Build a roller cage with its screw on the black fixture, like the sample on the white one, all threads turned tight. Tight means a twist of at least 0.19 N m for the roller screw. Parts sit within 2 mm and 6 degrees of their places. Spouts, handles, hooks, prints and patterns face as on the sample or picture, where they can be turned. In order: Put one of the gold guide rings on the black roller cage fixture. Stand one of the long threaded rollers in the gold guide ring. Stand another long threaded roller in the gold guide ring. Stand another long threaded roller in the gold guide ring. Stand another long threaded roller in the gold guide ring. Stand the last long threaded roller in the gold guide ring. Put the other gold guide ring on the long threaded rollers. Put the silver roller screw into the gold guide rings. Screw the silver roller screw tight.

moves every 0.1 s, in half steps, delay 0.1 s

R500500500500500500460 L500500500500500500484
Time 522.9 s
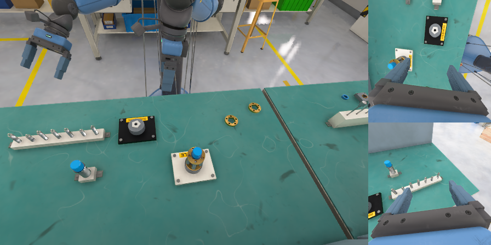C556 R386606368471554421405477520094e439573486 L490597356486598484491514599094e527568433

R500500500508484523460 L500500500496528495500
R500498500520460559460 L500498500491572489500
R500498500528446582500 L510504502489574485500
R500500500531442587460 L524514504491542489500
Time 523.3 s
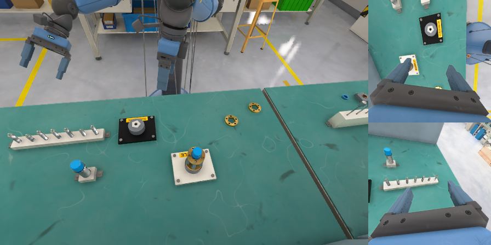C556 R386606368471553421414449498081e439573486 L490596355486598484524519595083e527568433

R500500500531442587460 L541524508492522488500
R501498502531442587466 L559532508491522484500
R501498502531442587500 L570540510488526483500
R500500500531442587500 L576542512487526482500
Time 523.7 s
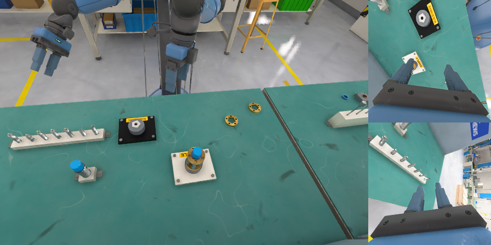C556 R386606368471553421473416453026e439573486 L501603357493598480546521586078e531570439

R500500500533442586500 L577542511486526480500
R500498500533442586500 L575542510486528480500
R500498500531442587500 L575544510486528480500
R500500500531442587500 L575544510486528480500
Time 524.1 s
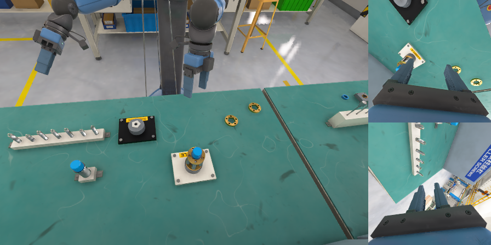C556 R386606368471554421550438439026e439573486 L518612359501595470566522572078e537573450

R501500502531442587500 L575542510486528480500
R500500500530442585500 L575540510486528480500
R511508495526454561500 L573542511485528481500
R527518488517474527500 L573542511485528481500
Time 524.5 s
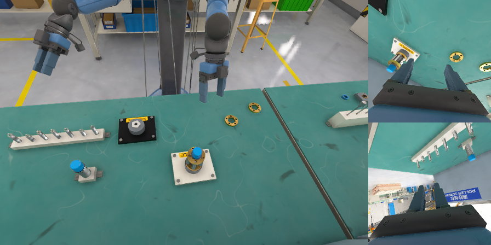C556 R386606368471554421593498464026e439573486 L534622361507591459583517553078e540574462

R548532476515482504500 L573542511486528480500
R569548464517480494500 L572542509486528480500
R582558458521478493500 L572540509486526480500
R586560458521478493500 L568538509487524482500
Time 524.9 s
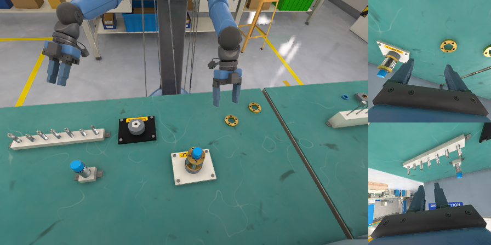C556 R398615362482562424598505481026e436573482 L551631363510585448594509532078e540573472

R586558458521478493500 L553532506491520484500
R584556462521478493500 L537520503493514490500
R567544469517482494500 L521510503495508494500
R545530479511488495500 L510506502498504496500
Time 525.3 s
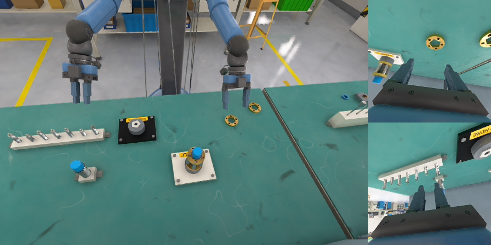C556 R418628352498575434600502499026e432574469 L562638364511579440598501518078e537573475

R526518490507492497500 L504502500499502498500
R513508494
R505502498502498499500
hold
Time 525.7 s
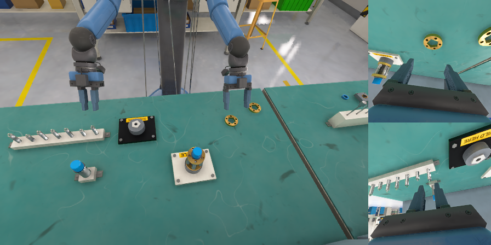C556 R422631350501577437600500502026e432573466 L562638364511579440599500517078e537573475

hold
hold
R500512500e501512502 L500512500e500512500
R498528501e501530502 L500528500e500530500
R500538500e501542502 L500538500e500540500
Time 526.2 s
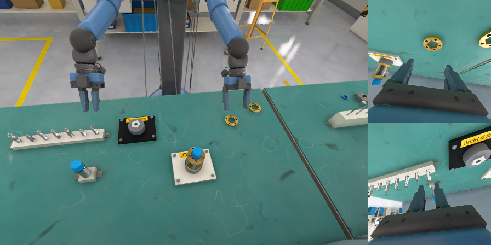C556 R422633350501578437600500503026e432574465 L562640364511579440599500517078e537574475

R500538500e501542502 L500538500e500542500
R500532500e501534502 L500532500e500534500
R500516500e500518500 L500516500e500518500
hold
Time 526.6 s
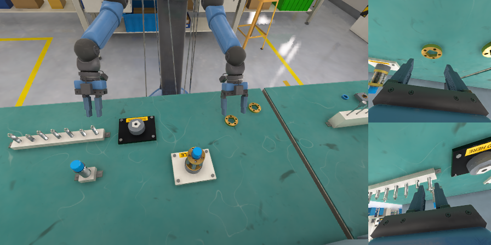C556 R422641350501578437600500503026e432583465 L562648364511579440598500517078e537582475

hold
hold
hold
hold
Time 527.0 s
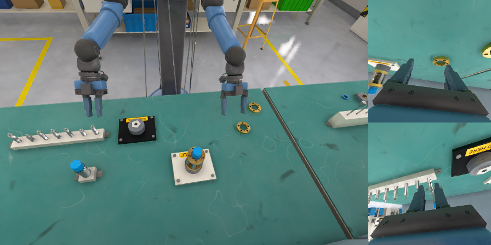C556 R422641350501578437600500503026e432583465 L562648364511579440598500517078e537583475

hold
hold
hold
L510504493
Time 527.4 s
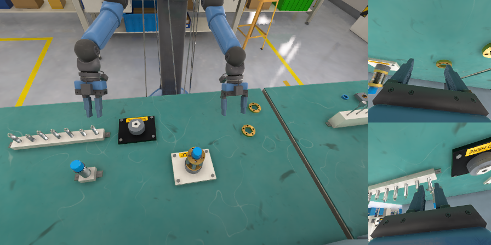C556 R422641350501578437600500503026e432583465 L562648364511579440598500517078e537583475

L522508481500498500500
L535514466498496501500
L544518458
L546524457497498499500
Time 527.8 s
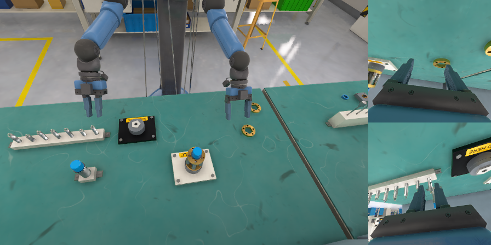C556 R422641350502578437600500503026e432583465 L569651358511579439598501519078e539584467

L541528464499496498500
L525526478
L511520491
L504514498
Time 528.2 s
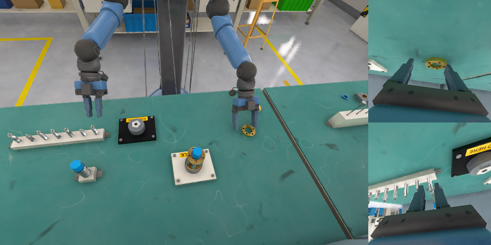C556 R422641350501578437600500503026e432583465 L575656352513578439598500521078e541584459

L500512500
hold
hold
hold
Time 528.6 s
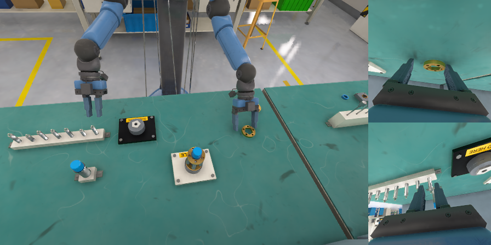C556 R422641350502578437600500503026e432583465 L576657352514578439598499521078e542584458

hold
L499486498
L503474497
L517480484498498501500
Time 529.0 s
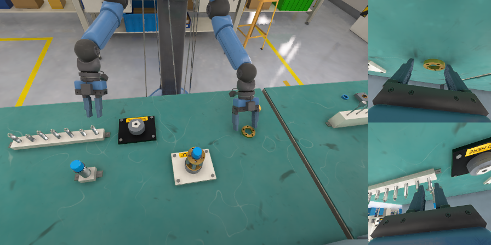C556 R422641350501578437600500503026e432583465 L576655352513578439598500521078e542584458

L528498474498496501500
L523512478498496501500
L511520491
L503516497
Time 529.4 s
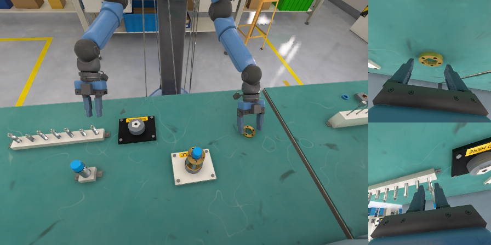C556 R422641350501578437600500503026e432583465 L580656347514578439597501523078e544583454

hold
L500500500
hold
L500500500
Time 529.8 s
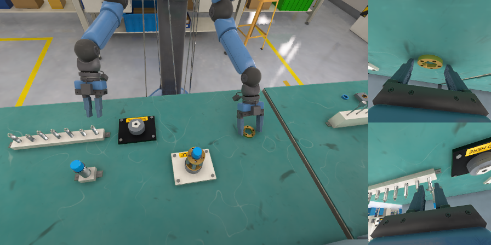C556 R422641350501578437600500503026e432583465 L580658347514578439597500523078e544583452

hold
L500500500500500500475
hold
hold
hold
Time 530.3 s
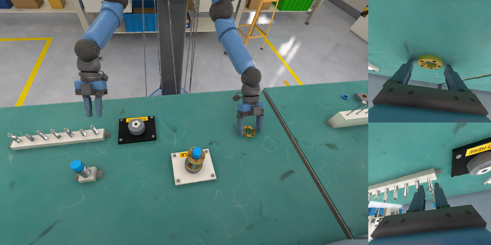C556 R422641350501578437600500503026e432583465 L580658347514578439597500523078e544583452

hold
hold
hold
hold
L498496501
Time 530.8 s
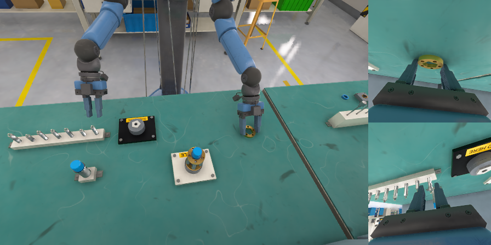C556 R422641350501578437600500503026e432583465 L580658347514578439597501523058e544583452

L496480500500502500500
L487464500500504500500
L453466499500510500500
L419474500499516498500
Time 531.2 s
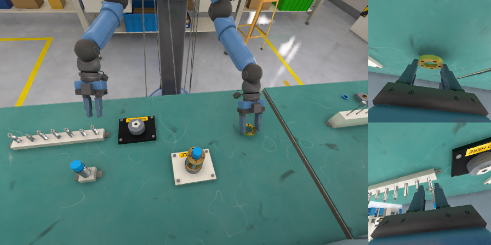C556 R422641350501578437600500503026e432583465 L578653347513578438598500521058e543583454

L398482498499518498500
L391488497500520500500
L391488497499520503500
L391490497499520503500
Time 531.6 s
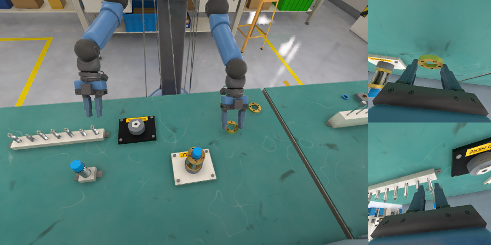C556 R422641350501578437600500503026e432583465 L555649347505578437600499507058e541584460

L391490497500520500500
L389490498500520500500
L389488498501520502500
L389488498501520502500
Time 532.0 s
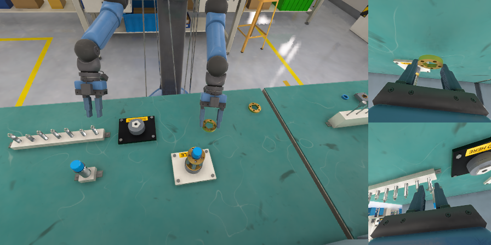C556 R422641350501578437600500503026e432583465 L531647346496578437600500492058e540584461

L391488497500520500500
L391490497498520501500
L389490498499520503500
L389488498501520502500
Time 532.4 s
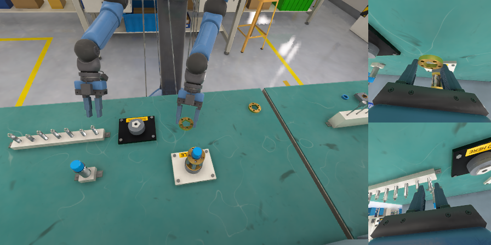C556 R422641350501578437600500503026e432583465 L507645346486577438597500478058e539584458

L392488499500520500500
L392488499500520500500
L390490500501520502500
L392490499501518502500
